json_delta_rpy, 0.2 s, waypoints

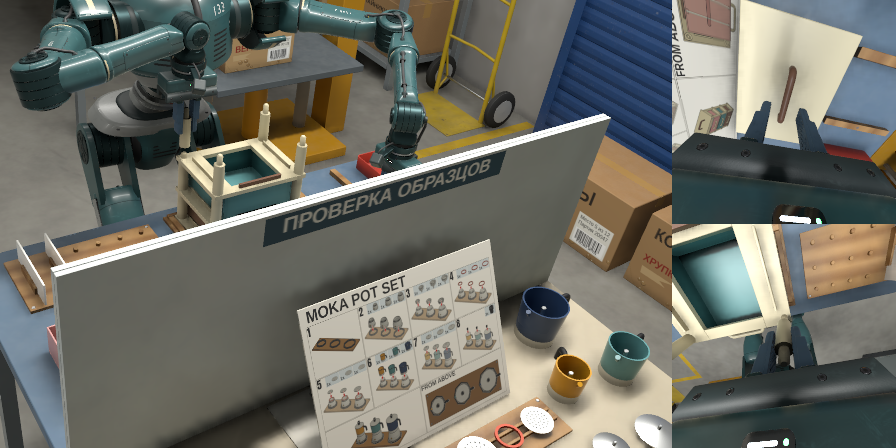R 285 -95 240, 0 -1 -100, 0 -100 1, 21. L 517 302 94, 1 0 -100, -100 -1 -1, 36. Base. Camera 1571 -776 1067, -61 54 -58, 58 80 14

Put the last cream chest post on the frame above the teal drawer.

{"right": {"position": {"x": 1.4, "y": -1.0, "z": -5.0}, "rotation": {"roll": 0.2, "pitch": -0.2, "yaw": 0.0}, "grip": 0.10}, "base": {"forward": -0.1, "left": 0.0, "turn_left": 0.0}}
